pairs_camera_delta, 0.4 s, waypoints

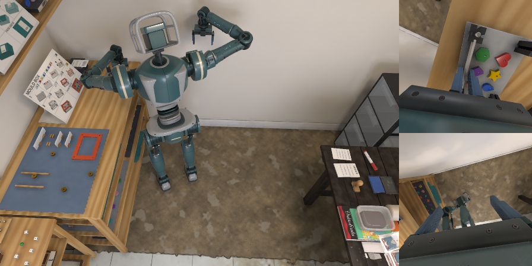R 23 -602 1813, -1 58 81, 100 5 -3, 110. L -556 -432 1986, 0 58 82, -98 14 -10, 13. Base. Camera 1402, 0 -59 -81

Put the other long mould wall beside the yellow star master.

R: position x=+0 y=+0 z=+0 rotation rx=-0.2 ry=+0.0 rz=-0.5 | L: position x=+0 y=-18 z=-24 rotation rx=+0.5 ry=-0.4 rz=+0.3 | base forward=-1 left=+0 turn_left=+0.0
